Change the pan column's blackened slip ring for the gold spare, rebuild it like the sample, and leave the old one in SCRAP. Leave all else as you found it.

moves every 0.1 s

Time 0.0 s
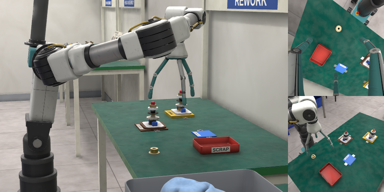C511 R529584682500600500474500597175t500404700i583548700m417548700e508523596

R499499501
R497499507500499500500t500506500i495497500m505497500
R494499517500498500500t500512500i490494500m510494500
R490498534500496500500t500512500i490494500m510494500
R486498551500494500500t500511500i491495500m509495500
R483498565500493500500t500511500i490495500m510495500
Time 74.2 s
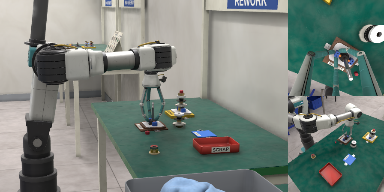C511 R507625770500600500524500403018t500489700i515508701m484509700e511546681

R498489500501500499500
R498484500
R498481501
R495477503500500500500
R489474507
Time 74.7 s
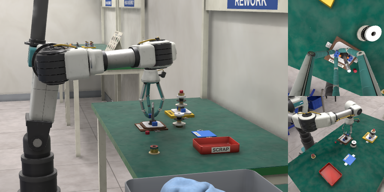C511 R506619771500600501524501403018t500490700i515508701m484509700e511543681

R477478514
R465485521
R453495528
R447505531
R451516528
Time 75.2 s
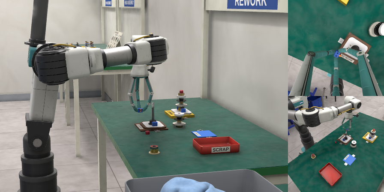C511 R492616779500600500524500403018t500490700i515508701m484509700e506541689

R461526522
R476530514
R487529508
R494525503
R497519501
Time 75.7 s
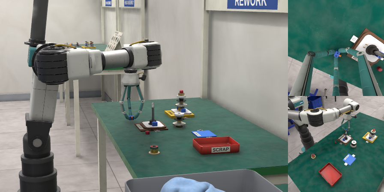C511 R484626784500600500524500403018t500490700i515508701m484509700e502546696

R499512500
hold
R499502499
R499500499
hold
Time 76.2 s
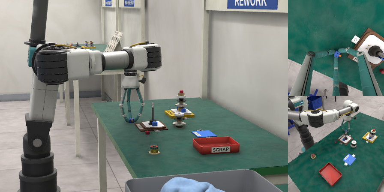C511 R484629784500600500524500403018t500490700i515508701m484509700e502548696

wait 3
R500499499
hold
hold
Rt500501500i498500500m502500500
Rt500501500i500501500m501500500
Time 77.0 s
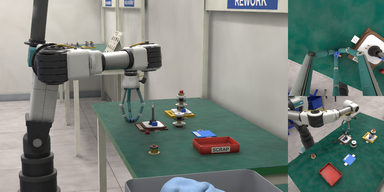C511 R484629784500600500524500403018t500490700i516507701m484510700e502548696

Rt500499500i501501500m499500500
R499497500t500497500i501501500m499501500
R499489500t500496500i502501500m498501500
R499477499500501500500t500496500i503501500m497502500
R501459497500508500500t500490500i505504499m494504499
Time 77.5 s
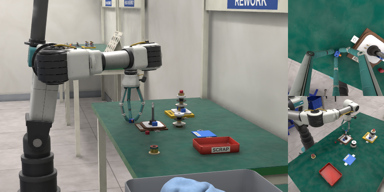C511 R484627784500600500523500403024t500486700i518509701m481511701e502547696

R504445493500519500500i502503499m497502499
R510442487500537500500m500500499
R514447481500553500500m502498500
R518459477500565500500
R520470475500571500500m501499500
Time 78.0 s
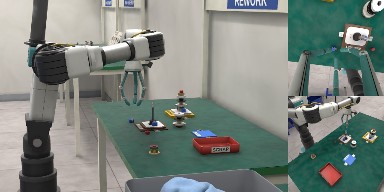C511 R488609780500600501485501401034t500477700i520512700m479512700e505536691

R521478474500573500500
R520482474500574501500e512484473
R521483474500574501500
R521483474500574501500
R521484474500574500500
